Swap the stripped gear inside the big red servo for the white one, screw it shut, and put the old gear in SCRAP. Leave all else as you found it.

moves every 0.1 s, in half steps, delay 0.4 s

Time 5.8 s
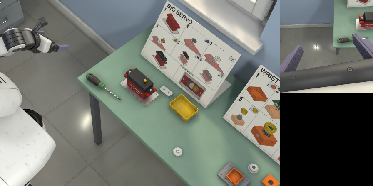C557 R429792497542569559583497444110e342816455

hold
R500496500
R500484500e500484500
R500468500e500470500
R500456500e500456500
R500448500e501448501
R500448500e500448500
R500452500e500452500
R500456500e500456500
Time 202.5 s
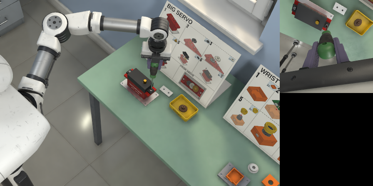C557 R526814484500600500598500481031e436760484

hold
hold
hold
R499502499500546500500
R497502497500586500500
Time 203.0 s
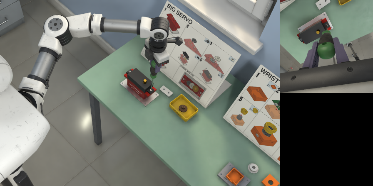C557 R527814484500600500545500411031e437764485

R503502497500566503500
R503502500500524503500
hold
hold
R499502499500546500500e498516504
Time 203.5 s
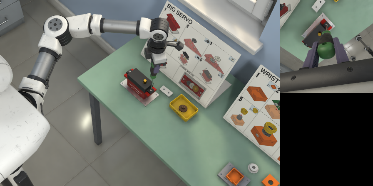C557 R527814483501600500515500401031e437765486

R497502497500586500500
R496502498500566500500
hold
hold
hold
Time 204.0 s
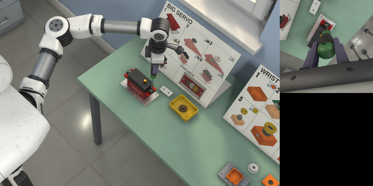C557 R527814483500600500491500400031e438767486

R501502499500548503500
R500502500500586503500
R499502499501566501500
hold
hold
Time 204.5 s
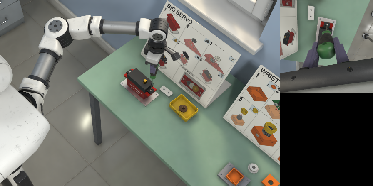C557 R527814483501600500463500407031e437768486

R500502500
R501502499501510501500
R499502499501548501500
R497502497501582501500
R496502501500564500500
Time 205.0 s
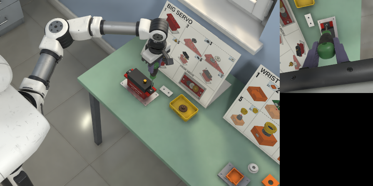C557 R527814483501600500429500430031e437770486

R500502503499528501500
hold
R501502499501504501500
R501502499501506501500
R501502499501522501500
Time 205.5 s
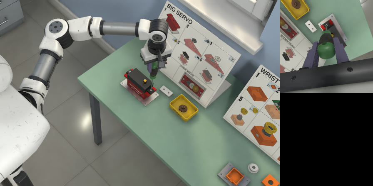C557 R526814482501600500407501463031e437771487

R499502501500536500500
R499502501500530500500
hold
hold
R499502499500524500500
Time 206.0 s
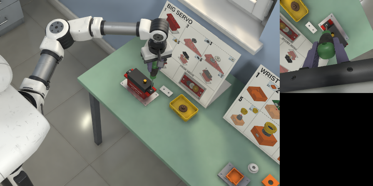C557 R526814482500600500405500470031e438771487

R497502500500538500500
R497502500500530500500
hold
hold
R500458497501504501506e503466492
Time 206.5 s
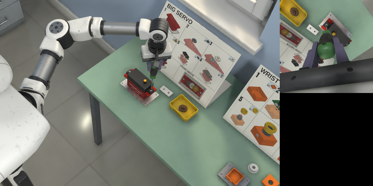C557 R526814483500600500401500486031e437771487

R496420498500500500500e500436486
R486402502497480497506e486438488
R467442506495456494500e467468500
R460486513492438494500e447488508
R456500514489430494500
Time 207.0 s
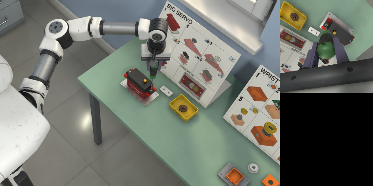C557 R526814483500600500400500497032e437770487

R449500510489426494500
R450500511487424495500
R452502513486424497500
R449504513483424497500
R447502511483424497500e433514502
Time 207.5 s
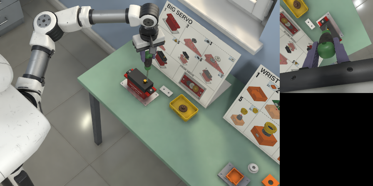C557 R518800485505600496410503457032e427761487

R447502511482424498500
R451502516479426501500
R453502514479426504500
R453502511479426504500
R449502510479426504500
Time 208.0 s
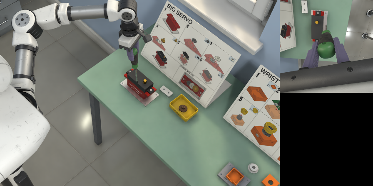C557 R504800488514598489459496409032e408762488

R447502511476426504500
R450502514474428505500
R454504513473428506500
R454508510473428506500
R459514509471430508500
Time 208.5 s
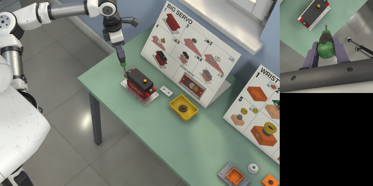C557 R491801491522596483527477406032e391762485

R469520508470430509500
R479528506469430510500
R484536504467432512500
R489542500467432512500
R494548500466432513500
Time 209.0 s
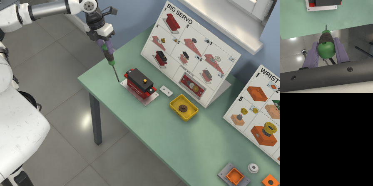C557 R479803494530592477579462452032e376760479

R499550501464434515500
R500550500464434515500
R499552499464436515500
R499552499464440515500
R497556500470452512500
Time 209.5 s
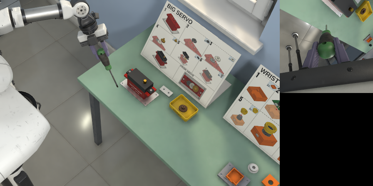C557 R475813494537588470592468520032e371760475

R497558500479466509500
R497562500489482505500
R494562505
R477562519
R464558529503500503500
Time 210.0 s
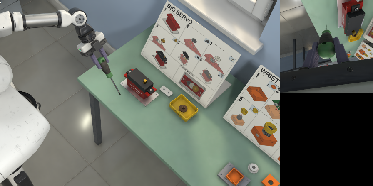C557 R475827495544583465568495573032e370761475

R458558531508500509500
R458562531512500513500
R462570533512500516500
R468572527514500517500
R475568521514500515500
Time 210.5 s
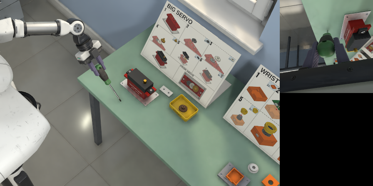C557 R470844498544582465562500578032e369768477

R483560514512500513500
R487554510510500513500
R490544507508500512500e519510512
R494526505e508508506
hold
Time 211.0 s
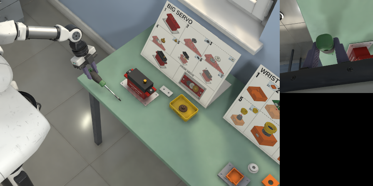C557 R461862505533591474562500578032e372770479

hold
R500506500501500501510
hold
hold
R500504500
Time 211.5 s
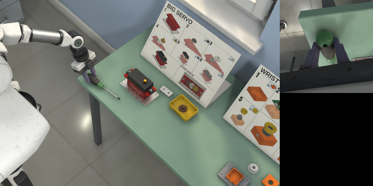C557 R459871507527594478562500578032e375771481

hold
hold
R500494500
R500468500
R499440499
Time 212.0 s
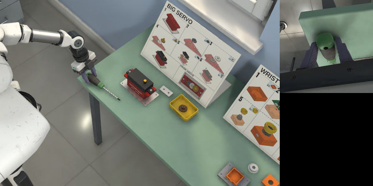C557 R459871507527594479562500578042e375771481

R495426489
R492430477
R488434470
R487440466e467472471
R491464476e475492482
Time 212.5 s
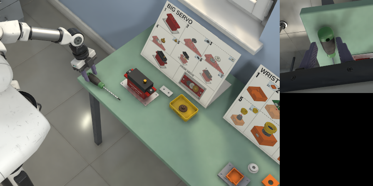C557 R459865507527594479562500578042e374767479

R496488493
hold
hold
hold
hold
